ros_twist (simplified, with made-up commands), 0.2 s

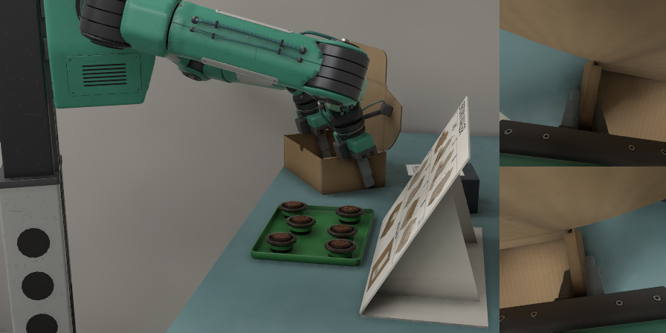R 611 -20 901, 32 5 -94, 16 -99 0, 9. L 574 202 903, 29 5 -95, 15 -99 0, 10. Base. Camera 38 -1740 1475, 17 94 -29, 98 -18 -2

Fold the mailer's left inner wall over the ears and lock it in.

right_twist: {linear: {x: 0.002, y: 0.000, z: -0.001}, angular: {x: 0.00, y: 0.00, z: 0.00}}
right_gripper: {position: 0.004}
left_twist: {linear: {x: 0.007, y: 0.001, z: 0.016}, angular: {x: 0.03, y: -0.11, z: 0.01}}
left_gripper: {position: 0.008}
cmd_vel: {linear: {x: 0.000, y: 0.000}, angular: {z: 0.00}}
